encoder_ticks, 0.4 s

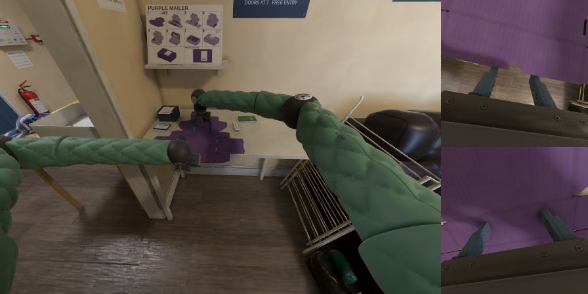R joints 92 4 -100 61 -84 82 57, 919 158 15, 0 0 -100, 1 -100 0, 90. L joints 82 53 -96 135 44 -81 86, 645 169 -2, 56 0 -83, 0 -100 0, 55. Torso joints 530. Base. Camera 147 8 502, 79 4 -62, 5 -100 0
3095,2090,911,2748,1096,2982,2694,90,2984,2655,957,3583,2544,1123,3031,55,530,0,0,2048

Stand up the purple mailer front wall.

3092,2090,909,2747,1093,2978,2692,90,3054,2656,995,3579,2643,1101,3000,55,526,0,0,2048
